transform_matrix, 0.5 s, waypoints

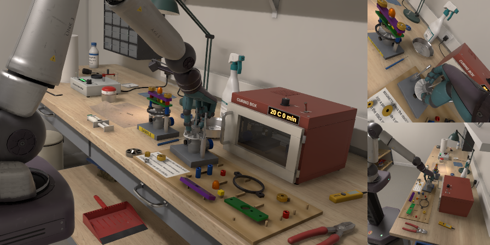R 572 112 107, 0 0 -100, 94 33 0, 33, tips 16 23 124, 24 71 126, 6 71 125, -10 40 62, -21 39 57. Base. Camera -97 -702 456, 58 75 -31, 80 -59 7
matrix: -0.327 0.945 0.002 0.572 0.945 0.327 0.001 0.112 0.001 0.002 -1.000 0.107; gripper: 0.033; thumb: 0.016 0.023 0.124; index: 0.024 0.071 0.126; middle: 0.006 0.071 0.125; ring: -0.010 0.040 0.062; little: -0.021 0.039 0.057
base: 0.000 0.000 0.000

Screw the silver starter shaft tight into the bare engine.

matrix: -0.673 0.739 -0.001 0.573 0.739 0.673 0.004 0.109 0.003 0.002 -1.000 0.107; gripper: 0.031; thumb: 0.015 0.025 0.124; index: 0.024 0.068 0.126; middle: 0.006 0.068 0.125; ring: -0.010 0.040 0.065; little: -0.021 0.038 0.059
